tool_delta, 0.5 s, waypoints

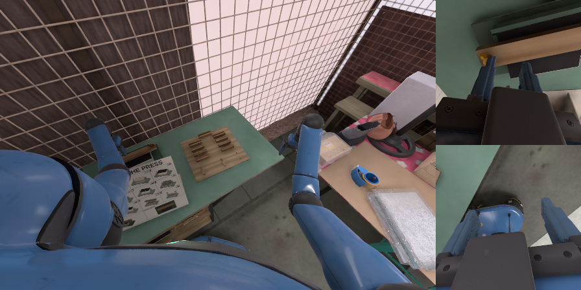R 369 677 439, 0 100 0, 97 0 -24, 94. L -546 749 491, 0 100 0, 99 0 13, 38. Base. Camera 879, 0 81 59, 100 0 0

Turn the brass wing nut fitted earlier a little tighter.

R500500500 L485468508500500453500 B500500500
